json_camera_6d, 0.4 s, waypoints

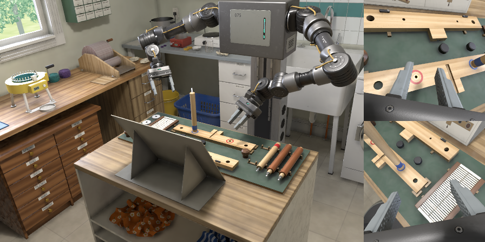R -87 -149 1667, 28 93 -23, -94 22 -26, 80. L 229 14 1494, -66 75 10, -49 -52 70, 36. Base. Camera 826, -8 -89 -46
{"right": {"position": [-0.087, -0.149, 1.667], "rotation": [0.192, -0.286, -0.939, -0.941, 0.216, -0.259], "gripper": 0.080}, "left": {"position": [0.229, 0.014, 1.494], "rotation": [-0.578, -0.412, -0.704, -0.486, -0.520, 0.703], "gripper": 0.036}, "base": [0.000, 0.000, 0.000]}

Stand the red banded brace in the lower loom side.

{"right": {"position": [-0.087, -0.149, 1.667], "rotation": [0.192, -0.286, -0.939, -0.941, 0.216, -0.259], "gripper": 0.080}, "left": {"position": [0.304, 0.052, 1.440], "rotation": [-0.669, 0.016, -0.743, -0.687, -0.397, 0.609], "gripper": 0.036}, "base": [0.000, 0.000, 0.000]}
